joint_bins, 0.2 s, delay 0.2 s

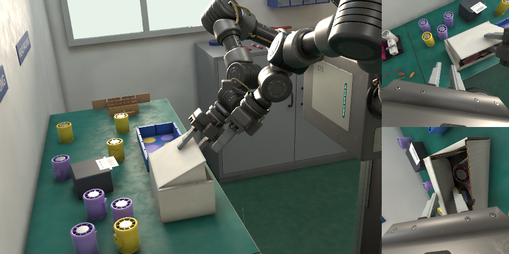R joints 122 -3 -122 116 -69 -26 121, 568 -51 140, 73 -2 -69, -69 3 -73, 36. L joints 136 28 -117 133 -57 -14 -26, 520 146 236, 63 -20 -75, -55 -80 -24, 22. Torso joints 628. Base. Camera 775 1084 697, -18 -91 -39, -97 22 -7

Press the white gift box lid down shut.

128 136 134 120 135 152 109 131 128 128 128 128 128 128 128 51 128 128 128 128
